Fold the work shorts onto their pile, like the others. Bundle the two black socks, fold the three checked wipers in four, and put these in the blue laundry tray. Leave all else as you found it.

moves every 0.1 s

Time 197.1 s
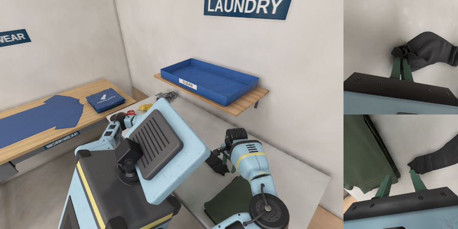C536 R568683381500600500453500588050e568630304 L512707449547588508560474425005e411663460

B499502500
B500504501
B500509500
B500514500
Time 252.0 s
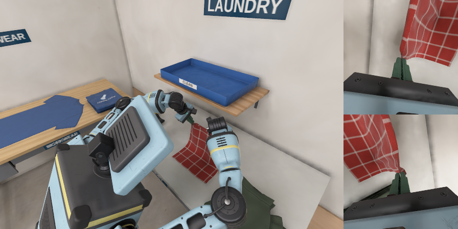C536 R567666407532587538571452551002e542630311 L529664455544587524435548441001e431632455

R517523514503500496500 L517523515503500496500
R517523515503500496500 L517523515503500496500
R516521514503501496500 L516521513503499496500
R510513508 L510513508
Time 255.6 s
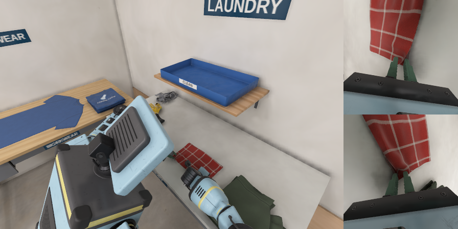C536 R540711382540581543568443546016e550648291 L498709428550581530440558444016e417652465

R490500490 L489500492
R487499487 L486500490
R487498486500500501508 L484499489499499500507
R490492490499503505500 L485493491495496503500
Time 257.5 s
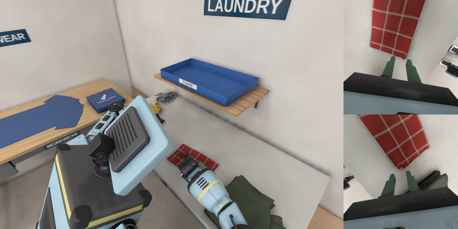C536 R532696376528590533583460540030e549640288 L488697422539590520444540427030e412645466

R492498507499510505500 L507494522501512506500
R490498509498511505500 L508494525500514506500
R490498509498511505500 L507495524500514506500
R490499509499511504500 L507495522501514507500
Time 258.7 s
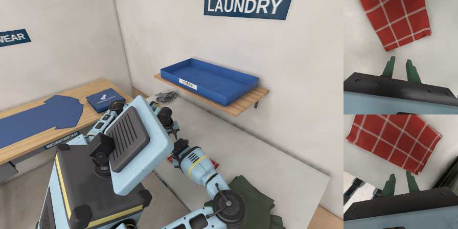C536 R518695390519597516598482496030e544638314 L498693448517598506404518479030e415642465

R485500513499511505500 L508500512501514507500e514499495
R485500514499511505500 L508499511501515506500e515499495
R485501514499511504500 L508500508501515506500e514499494
R485500516499511503500 L509500507500515504500e512500495
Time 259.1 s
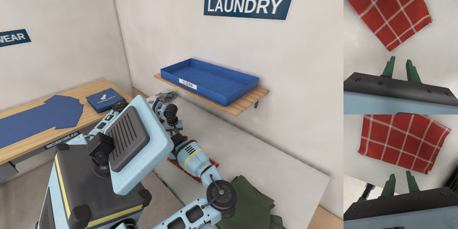C536 R511695396514598511597488480030e540639322 L502693452508600505400508502030e421642462

R484501517499511503500 L511501506499515502500e511503496
R482501520500511502500 L513501504498515501500e512502495
R480503521500511501503 L513503502498515501500
R480503522500512501500 L514504501498516501500
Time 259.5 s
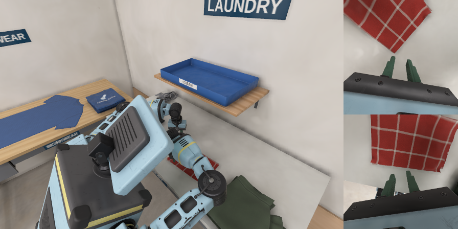C536 R504696405513599508593491463032e534639333 L507693454506600500403505524030e427643460

R479503522500512502500 L514504500498516500503
R480504522500511502500 L513505499498515500500
R481505521500511502500 L512506498498515501500
R483506519500512502500 L510507498498516501500
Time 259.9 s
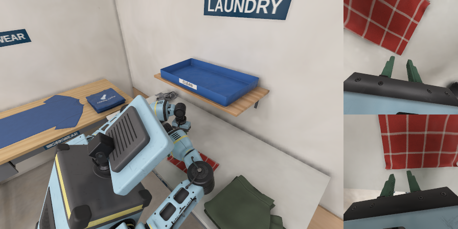C536 R495698414511599505585493447033e525641344 L512696454504600496412505547033e434646457

R485507517500512502500 L507507499498515501500
R488508514500510501500 L504509500498513501500
R490511512500507501500 L502512499499510500500
R495518510500504501500 L501519499500506500500e500507500
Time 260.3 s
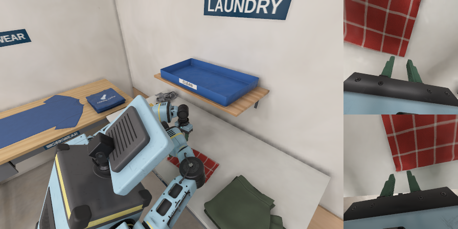C536 R490701421510599503576495435033e518643350 L515700453501600493423505563033e437649455

R498523509e494510507 L500523500500502500500e501507500
R499516505 L500516500e499506501
hold
hold
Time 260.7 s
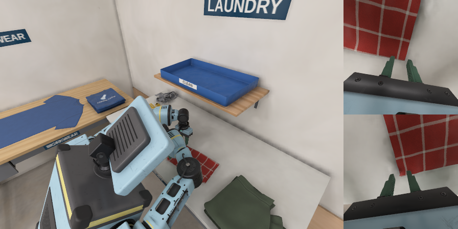C536 R489708423509600503575495434033e517647352 L515707453501600492424505565033e437651455

R501499500
R501501500 L500501500
R503505500 L500505500
R504509499 L500509500
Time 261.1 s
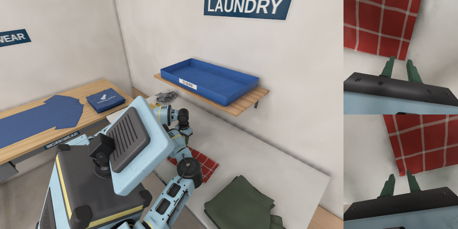C536 R490709423509600503575495434033e517647352 L515707453501600493424506565033e437651455

R505510499 L499510499
R505509499500499499500 L499509499
R503506499 L499506499
hold
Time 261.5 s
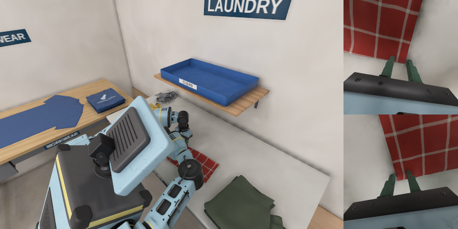C536 R492712423510599503576494435033e518649352 L514711453501600493424505565033e437653455

L500500500
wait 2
R500501500 L500501500
R500503500 L500503500
R500503500 L500504500
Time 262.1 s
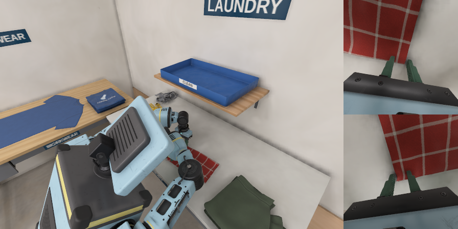C536 R492713423510599503576494435033e518649352 L514711453501600493424505565033e437653455

R501503501 L500504500
R501503501 L500503499
R500504500 L500504499
hold
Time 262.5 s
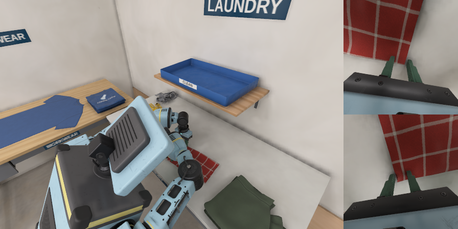C536 R492714423510599503576494435033e518650352 L514712453501600493424505565033e437654455

hold
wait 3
R501503500500500501495 L501504499499500500495
R501503499
R501503499500500500495 L502504497499500499492
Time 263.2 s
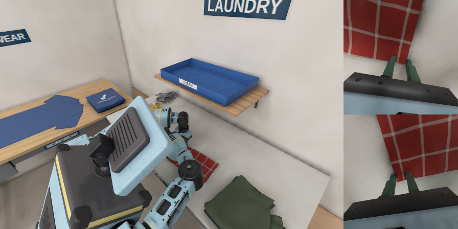C536 R492714423510599503576494435028e518650352 L514712453501600493424505564029e437654455

R502504499 L503504497
R502503499500500500490 L503504497498500500490
R502503499499500499490 L503504496498501499490
R502504499499500499496 L502504498499500499495
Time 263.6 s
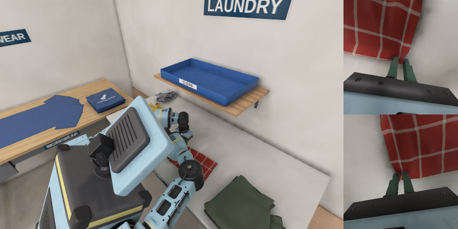C536 R492713422511599503576493435014e518649352 L515712452502600492424506564015e437654455

R502504499499500499500 L502504499499500499500
R502503498499500499493 L502504499499500499493
R502503498 L502504498499500499493
R501504498499500500495 L502504499
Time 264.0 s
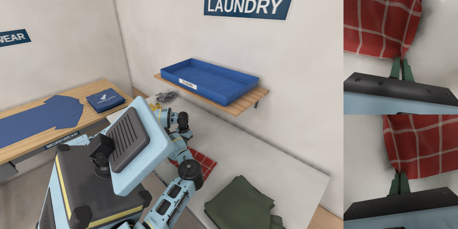C536 R493713422513599502576492435003e518649352 L515712451504600491424509564007e437654455

R502504498
hold
R501503499 L501504500
hold
R500504499
hold
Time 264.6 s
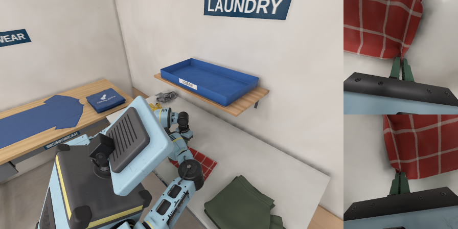C536 R493713422513599501575491435002e518649352 L516712451504600491424509564007e437654455

hold
R503500497
R506496495499500500525
R505495497497500500500
R502497501494500500525
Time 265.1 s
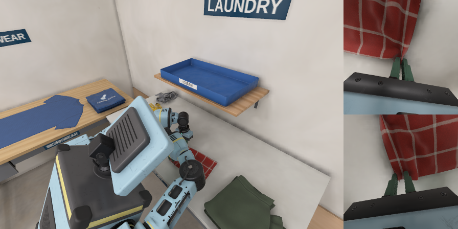C536 R495712420513599499575490435025e519648351 L516712451504600491424509564007e437654455

R500501502494500500500
R500503501
R501503500499501500500
hold
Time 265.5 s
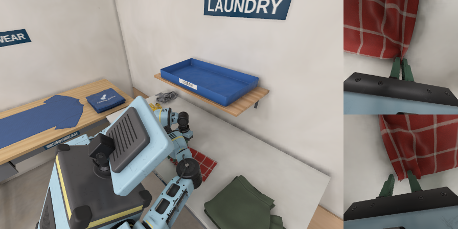C536 R495712421513599494575486436036e516649353 L516712451504599491424509564007e437654455

hold
R500500501
hold
R500501500
R501503500
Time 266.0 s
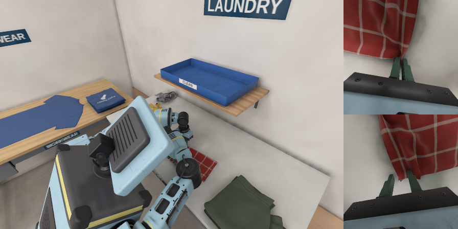C536 R495713421513599494575486435036e516649353 L516712451504599491424509564007e437654455

R501504500
R501504500
hold
hold
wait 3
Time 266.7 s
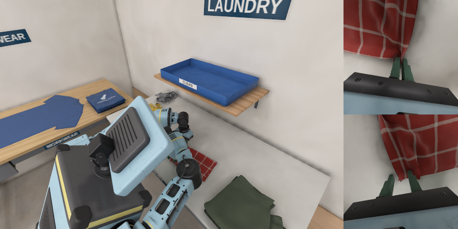C536 R495713420512599494575487435036e516649353 L516712451504599491424509564007e437654455

R501503500499500499494
R502503499
R503503499499500499492
R504503498499500498500
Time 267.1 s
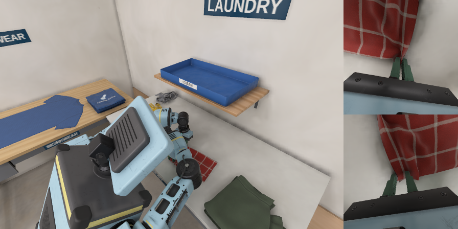C536 R495713420513599493575486435024e516649353 L516712451504599491424509564007e437654455

R505503498498500498490
R505503497498500497490
R505502498498500497496
R505503497497500497500
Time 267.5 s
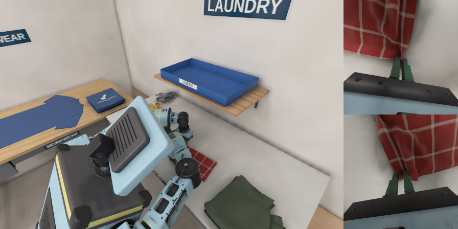C536 R496713419516598491574482436011e516649354 L516712451504599491424509564007e437654455

R505503497497500496492
R504503497497500497500
R504502498498500498495
R505503497
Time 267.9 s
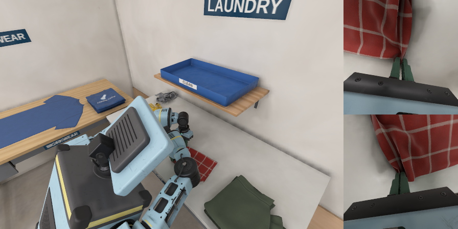C536 R497713419519598488574478436002e514649354 L516712451504599491424509564007e437654455

hold
hold
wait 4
R500502501
R497502503
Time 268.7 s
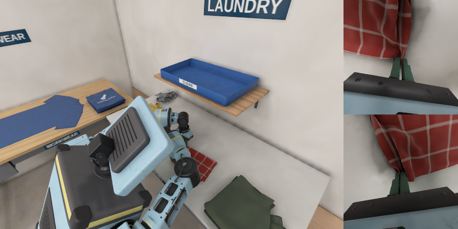C536 R497713418519597488574477436002e514649354 L516712451504599491424509564007e437655455

R494502506
R492503507e493512505
R492503507e495517503
R494503505e495516504
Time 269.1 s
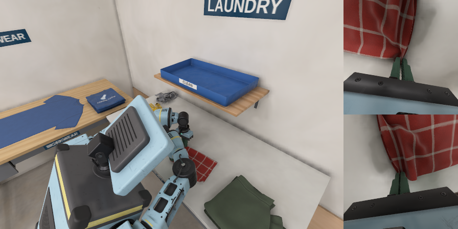C536 R495713421520597487574477436002e512652356 L516712451504600491424509564006e437654455

R495503504
R496503504e497511502
R496503503e498514501
R496503504
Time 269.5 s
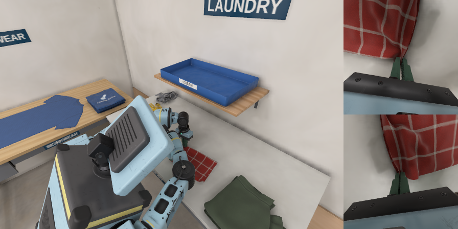C536 R494713422520597487574477436002e511657357 L516712451504600491424509564006e437654455

R496503503e497506502
R497503502
hold
hold
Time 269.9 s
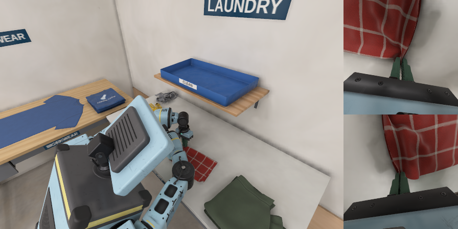C536 R494713422520597487573477436002e510658357 L516712451504600491424509564006e437654455

R498497500501500502500 L500499499
R498491499503500504500 L501493498
R500486498503500504500 L501488497499501500490
R501484498503500504500 L501486497
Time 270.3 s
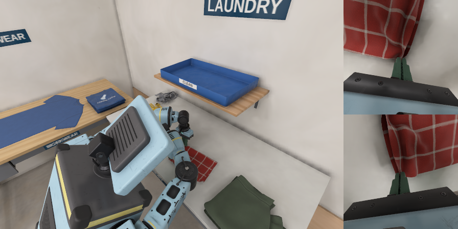C536 R493709422515598491574483436002e513657356 L516708450504599490424509565002e437653455

R500484498503500504500 L501486498500500500500
R500486498502500503500 L502487498
R500492499501500502500 L501492498
hold
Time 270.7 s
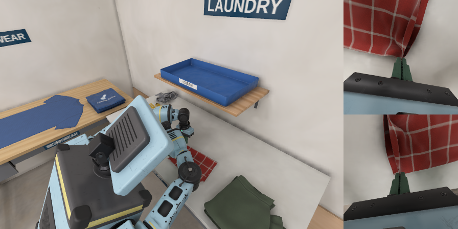C536 R493704421512599494575487435002e516655353 L517704449503599490424509564002e438651454

R500500500
hold
R500501500501500500500
R500509502502499502500
R501517505504499504510
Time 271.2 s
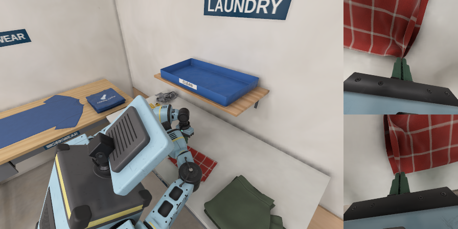C536 R493706421510599495575489435002e516656353 L517703449504599490424509564002e438651454

R501516505504500505505
R501510503504500504510
R501504501
R501501499501500501526
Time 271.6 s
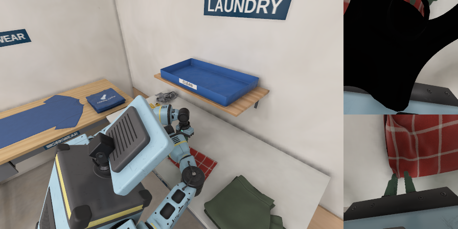C536 R494711423505600501576497435021e519659351 L517704449504599490424509564002e438651454

R502499499
R502499499500500500520
R502499498
hold
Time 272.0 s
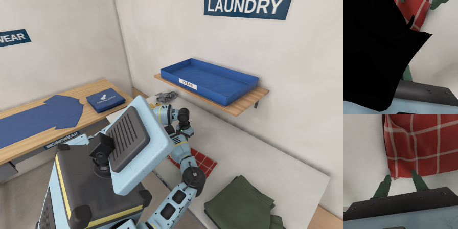C536 R495710422505600501576497435055e520659350 L517704449504599490424509564002e438651454

R501502499
R500504500
hold
hold
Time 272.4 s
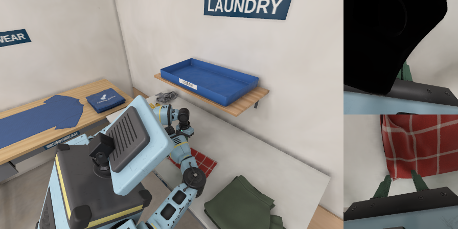C536 R495711422505600501576497435055e520660350 L517704449504599490424509564002e438651454

hold
R500501500
R500502500
R500503500
R500504500
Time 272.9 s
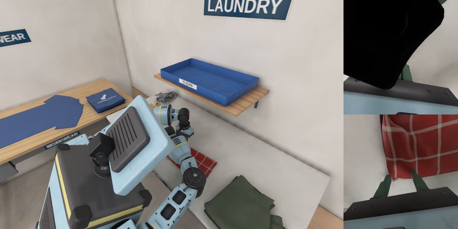C536 R495712422505600501576497435055e520660350 L517704449504599490424509564002e438651454

R501504500
R501504500
R500504500
R500504500
